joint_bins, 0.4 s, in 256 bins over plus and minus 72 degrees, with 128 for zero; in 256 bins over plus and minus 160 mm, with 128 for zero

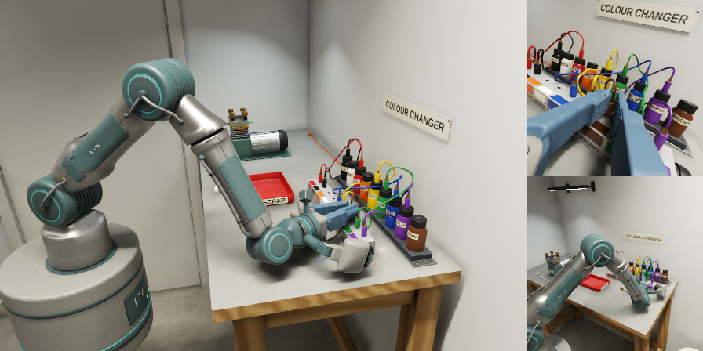R joints 16 44 108 122 74 22, 723 15 66, 78 63 -2, 63 -78 3, 8. Torso joints 36. Base. Camera 577 -801 506, -7 92 -39, 100 6 -4

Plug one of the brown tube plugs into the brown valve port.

128 130 127 128 129 127 0 128 128 128 128
